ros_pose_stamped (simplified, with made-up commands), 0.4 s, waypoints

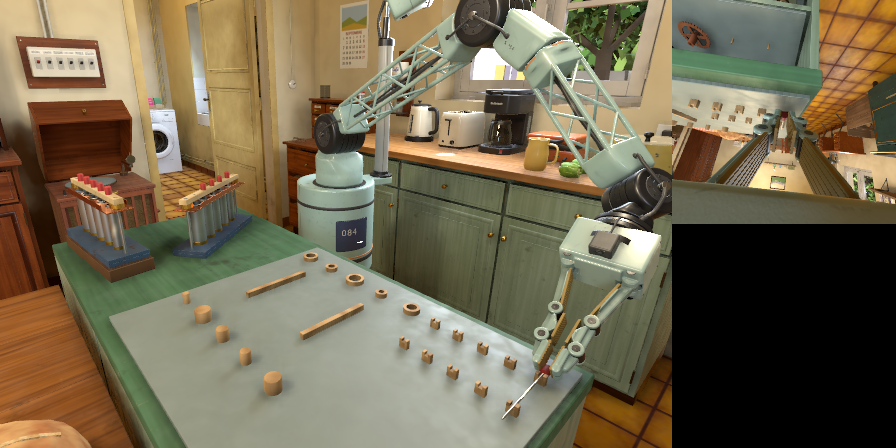R 1018 -135 38, 22 -79 -57, 96 26 0, 12. Base. Camera 1318 -637 426, -85 41 -34, 44 90 0
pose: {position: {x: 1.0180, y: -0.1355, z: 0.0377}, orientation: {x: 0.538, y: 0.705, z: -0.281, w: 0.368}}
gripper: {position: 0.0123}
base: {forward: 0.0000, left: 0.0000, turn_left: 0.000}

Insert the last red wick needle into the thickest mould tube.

pose: {position: {x: 1.0187, y: -0.1350, z: 0.0497}, orientation: {x: 0.535, y: 0.707, z: -0.279, w: 0.368}}
gripper: {position: 0.0066}
base: {forward: -0.0002, left: 0.0000, turn_left: 0.000}
